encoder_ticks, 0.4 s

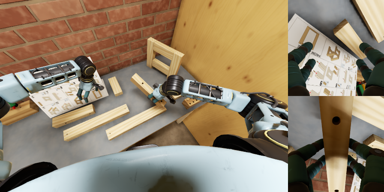R joints 43 52 -67 126 42 -72 -65, 431 -113 921, 38 23 -90, -68 72 -10, 31, tips 19 -23 130, 19 24 131, -19 24 130, -19 -23 130. L joints 83 44 -102 92 73 -91 25, 492 283 924, -4 35 -94, -90 40 18, 84, tips 18 50 131, 19 -50 131, -19 -50 131, -19 50 131. Torso joints 764. Base. Camera 122 -9 1448, 51 -7 -86, -13 -99 0
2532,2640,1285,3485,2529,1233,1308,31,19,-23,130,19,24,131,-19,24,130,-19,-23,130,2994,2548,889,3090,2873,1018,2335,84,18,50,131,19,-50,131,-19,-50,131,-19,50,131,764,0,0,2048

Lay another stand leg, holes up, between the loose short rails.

2572,2477,1303,3336,2570,1091,1464,16,19,9,114,19,-26,95,-19,-25,94,-19,25,95,2994,2548,889,3090,2874,1017,2336,84,18,50,131,19,-50,131,-19,-50,131,-19,50,131,764,0,0,2048
